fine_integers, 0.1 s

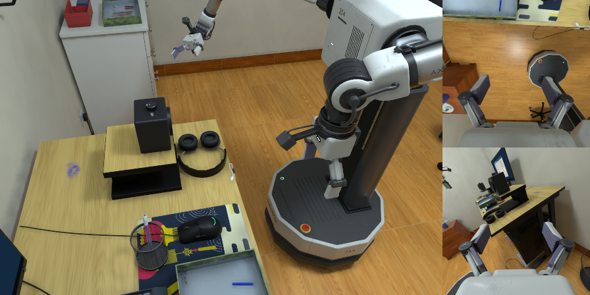R 616 -359 145, 50 86 -7, 81 -50 -30, 96. L 438 474 292, 0 0 -100, 0 -100 0, 96. Camera 733 862 798, -16 -70 -69, -98 21 1
61625,-35857,14469,-17055,-6610,-13306,9600,43802,47401,29241,-31415,1,27,9600

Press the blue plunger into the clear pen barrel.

61614,-35820,12314,-17051,-6623,-13315,9598,43730,47437,27072,-31417,9,3,9600
